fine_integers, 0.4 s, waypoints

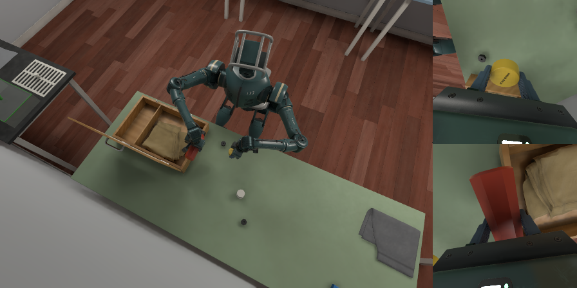R 519 -119 972, 0 -9 -100, 1 -100 9, 59. L 451 106 980, 0 -31 -95, 100 0 0, 56. Base. Camera 939 246 2235, -36 -19 -91, -43 90 -1
51861,-11869,97206,30475,106,-11,5854,45067,10601,97968,20442,20529,-3298,5643,0,0,0

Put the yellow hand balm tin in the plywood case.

51818,-11865,97284,30473,105,-8,5208,45026,10610,98015,20440,20524,-3294,5352,1,-7087,15
